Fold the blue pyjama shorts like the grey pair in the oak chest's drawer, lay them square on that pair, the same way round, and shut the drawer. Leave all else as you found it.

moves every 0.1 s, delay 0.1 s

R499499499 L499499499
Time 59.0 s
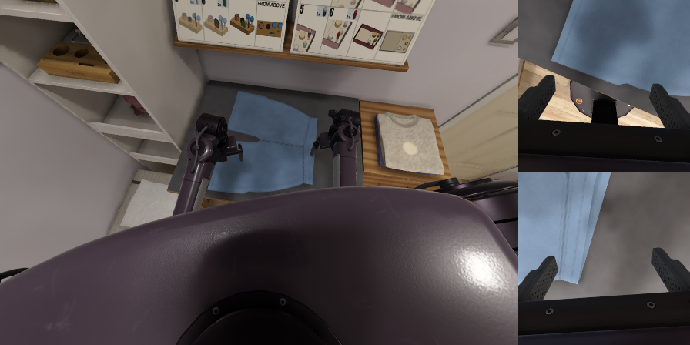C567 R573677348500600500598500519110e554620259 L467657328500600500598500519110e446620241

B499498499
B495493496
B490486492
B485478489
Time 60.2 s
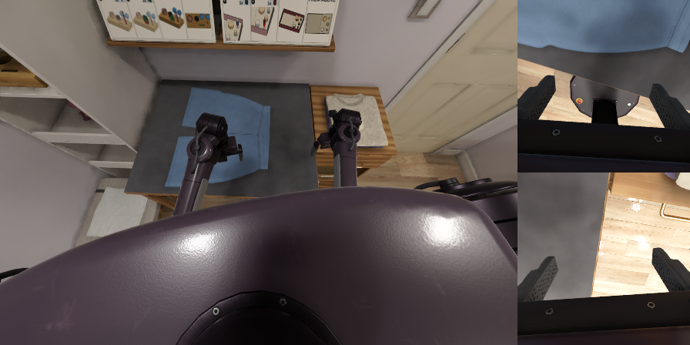C567 R573677348500600500598500519110e554620259 L467657328500600500598500519110e446620241

B460443469
B461444469
B461445470
B463447471
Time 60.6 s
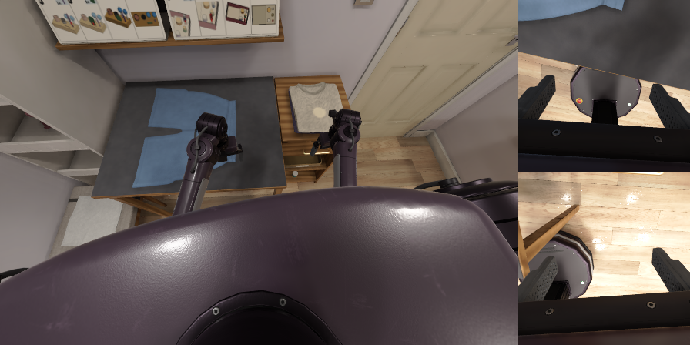C567 R573677348500600500598500519110e553620259 L467657328500600500598500519110e445620241

B465450473
B468454475
B470458477
B474462479
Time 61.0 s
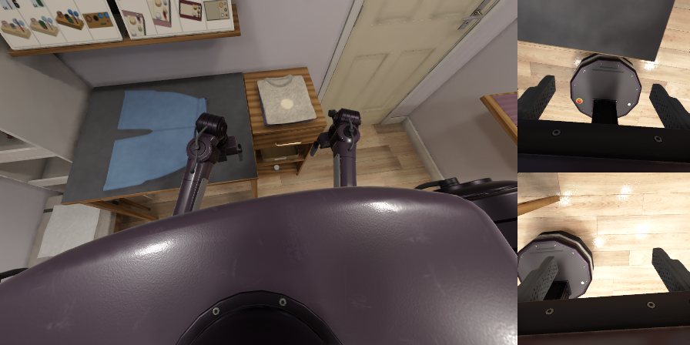C567 R572677348500600500598500519110e553620259 L466657328500600500598500519110e445620241

B478468483
B483474486
B487481490
B492488494
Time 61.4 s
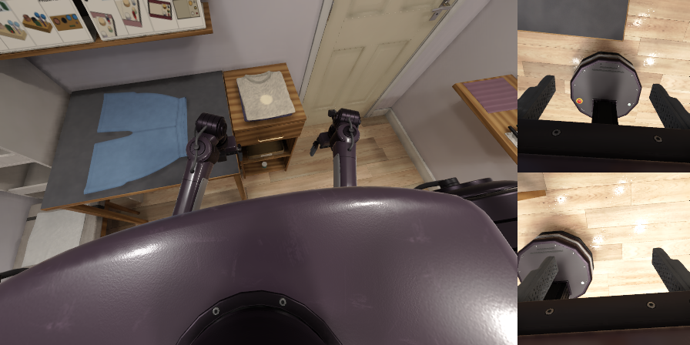C567 R572677349500600500598500519110e553620260 L466657328500600500598500519110e444620242

hold
hold
hold
hold
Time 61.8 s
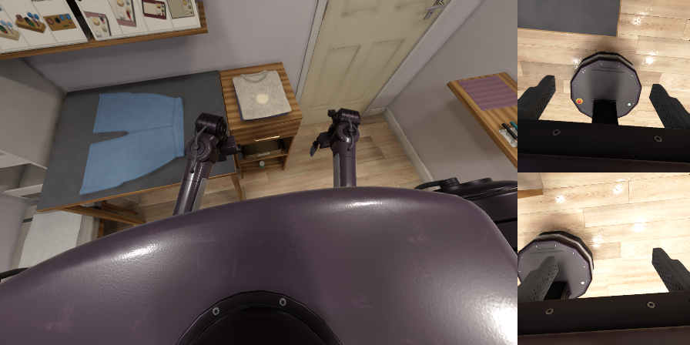C567 R573677348500600500598500519110e554620259 L467658328500600500598500519110e446620241

hold
hold
hold
hold
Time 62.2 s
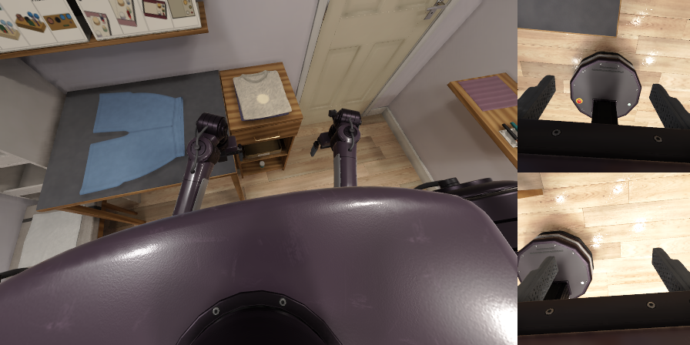C567 R573677348500600500598500519110e554620259 L467657328500600500598500519110e445620241

hold
hold
R495499502503497498500 L496497498502500500500
R491499504505494497494 L492495498503500501500
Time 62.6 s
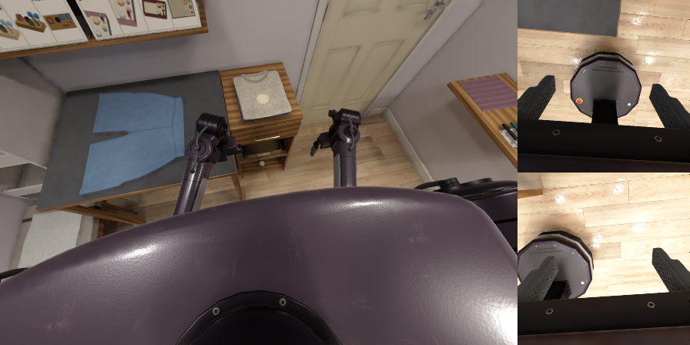C567 R572677349501600501598499521110e554620258 L466657328500600501598500519110e445620241

R489499505506492496500 L489494497504500501500
R488498507507491495491 L488494498505500501500
R487498508508490495500 L488494498505500501500
R486499508509490495500 L488494498505500501500
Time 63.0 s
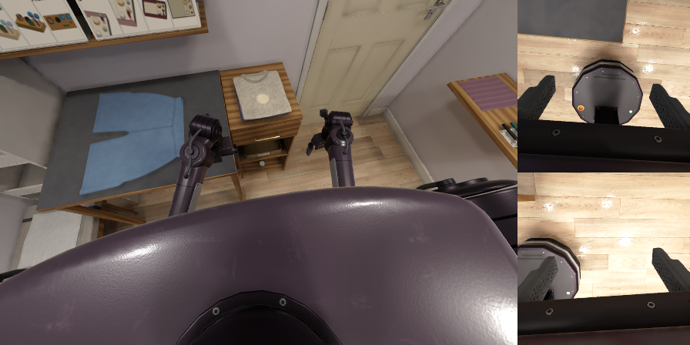C567 R567677352507599512594489533101e557621255 L462655328498600508598500519110e442620237

R485499509509490495496 L487493498505500501500
R485498509509489494492 L487493498505500501500
R484498510510488494500 L486492498506500501500
R483498510510488494496 L485492498506500501500
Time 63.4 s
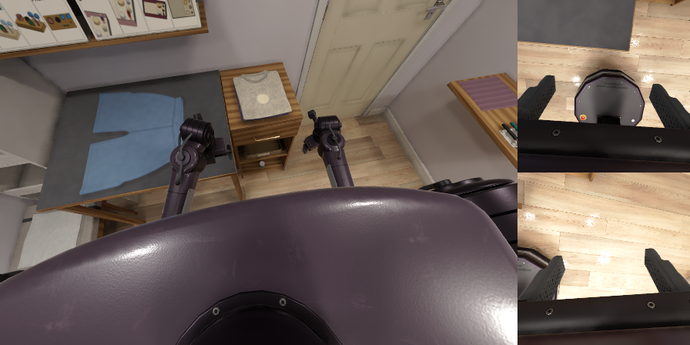C567 R561677357513595527585475546093e563620252 L456652327497599516598500519110e439621233

R482498510510488494500 L485492497506500501500
R482498510510488494495 L485491498507500502500
R482498511510487494500 L484491498507500502500
R481497511511487493496 L484491498507500501500
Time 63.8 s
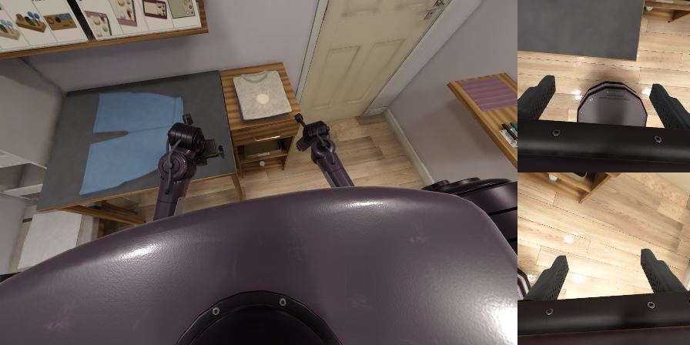C567 R553676362515589544572460556084e572618252 L449648327495597526598500519110e435621228

R481497511511487493500 L485492498506500501500
R481498511510487493495 L484491498506500502500
R480497511511486494500 L484491498507500502500
R480497511511486494496 L484491498507500501500
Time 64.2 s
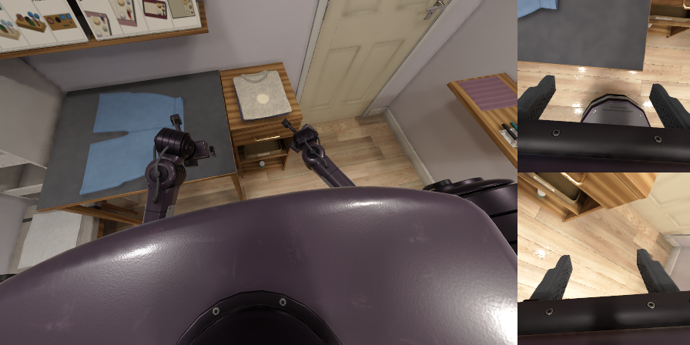C567 R544675368513579560555443562075e580615257 L442644327493593535598500519110e432620222

R480497510511487493500 L485491497507500501500
R480496510511487493495 L485491498507500501500
R480497510510487493500 L484491498506500501500
R480497510510488494496 L485491498506500502500
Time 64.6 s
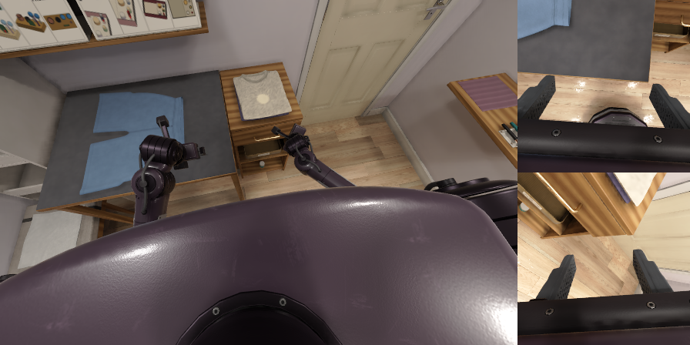C567 R536674373508567574535429561066e582614263 L436640326492589544598500519110e433619216

R481497510510488494500 L486491498506500502500
R481497509510488494497 L485491498506500501500
R481497508510488494500 L486492497506500501500
R482497508509488494496 L487492497506500501500
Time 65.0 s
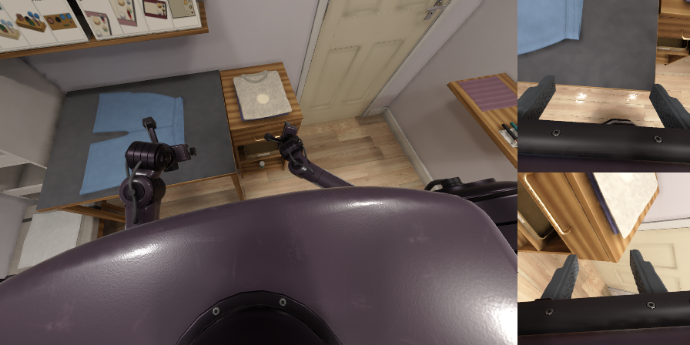C567 R527673378499554584517417554059e581613267 L429637326490585552598500519110e436619211

R483497507508489494500 L488492498506500501500
R484497507508490495497 L489492498506500501500
R484497507508490496500 L489493498505500501500
R485497506507491496500 L489494498504500501500
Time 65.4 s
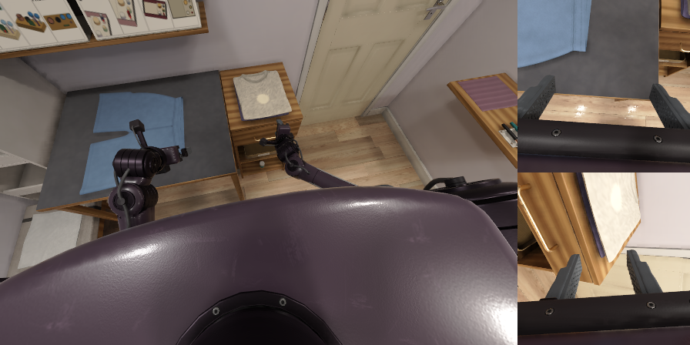C567 R520672382489544589502411545052e579613271 L424634326489580559598500518110e443618208

R487498505507492496500 L490494498504499501500
R489498504506493496500 L491494498504499501500
R493498501503495498500
R498498500501498500497
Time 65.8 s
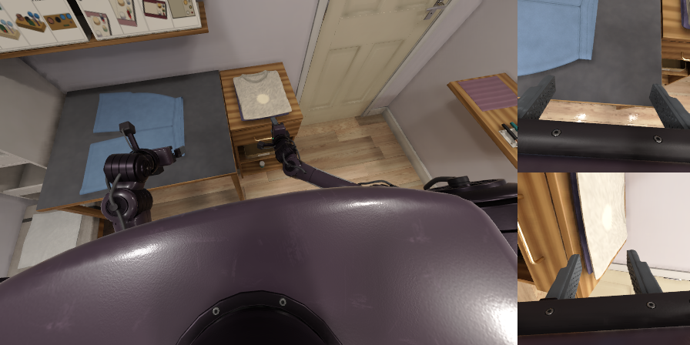C567 R515672384482538591493407537052e578613274 L421632325488577563598500519110e448618207

L500499499
hold
hold
hold
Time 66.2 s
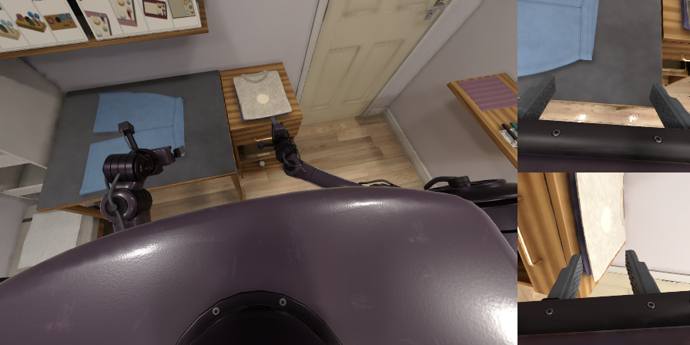C567 R515672384482538591493407537049e578612274 L421632325488577563598500519110e447618207

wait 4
R500499498 L500499498
hold
hold
hold
R500500499 L500501498
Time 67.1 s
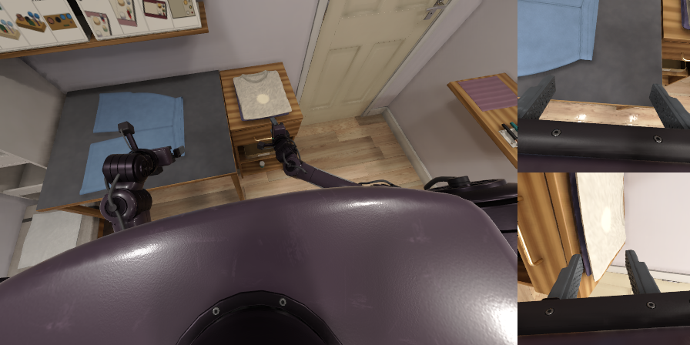C567 R515672383482538591493407537049e578612274 L421631325488577563598500519110e448618207

R500504499e498506500 L500505498e498505500
R500509499e498512500 L500510499e497512501
R500515499e499517500 L500515499e499517502
R500518500e498519501 L500519499e499519500
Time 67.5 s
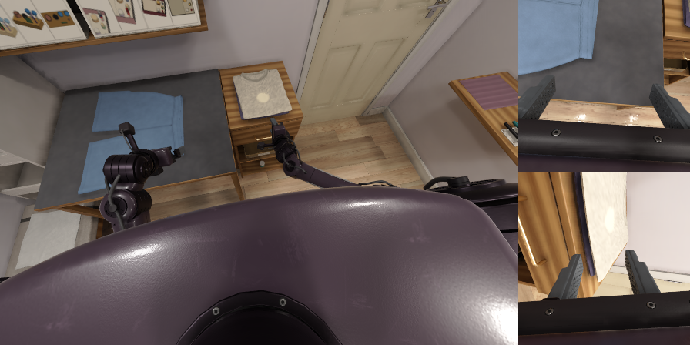C567 R515672383482538591493407537049e578613273 L421632325488577563598500519110e447618207

R500523499e496521502 L500524499e497519498
R500523499e496520502 L500523499e496519498
R500520499e498520501 L500520499e498519500
R500517499e499520501 L500517499e501520502
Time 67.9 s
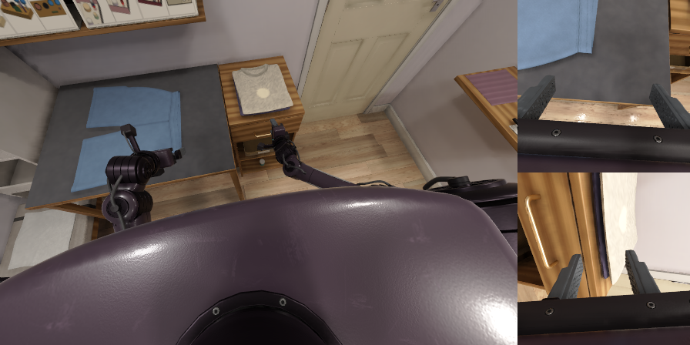C567 R515674384482538591493407537049e577613274 L421634325488577563598500519110e446617206

R500517498e499520501 L500517499e501520502
R500517499e499519501 L500517499e500520502
R500519499e499519501 L500519499e499520501
R500518499e499520501 L500518499e499520501
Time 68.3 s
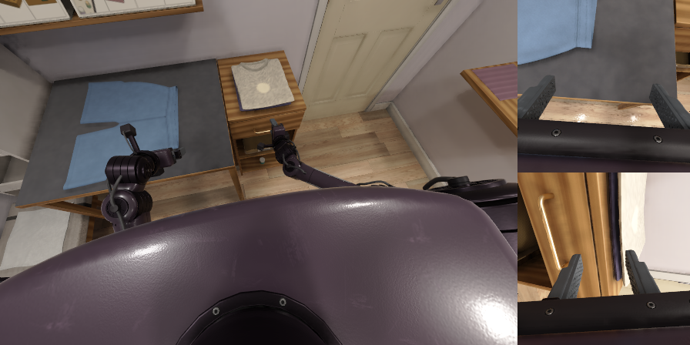C567 R515674383482538591493407537049e577613273 L421633325488577563598500519110e446617206

R500518499e499520501 L500519499e499520501
R500518499e499520501 L500518499e500520501
R500519499e499520501 L500519499e500520501
R500518499e499520501 L500518499e500520501
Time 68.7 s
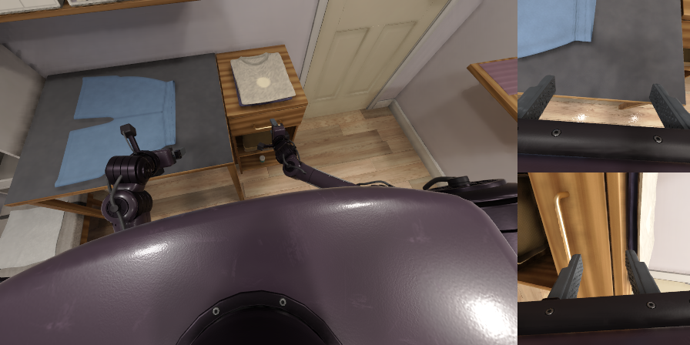C567 R515674383482538591493407537049e577613273 L421633325488577563598500519110e446617206

R500517499e499519501 L500518499e500520501
R500517499e499519501 L500518499e500520501
R500519499e499520501 L501519499e499520501
R500520499e498520502 L500520499e499521501
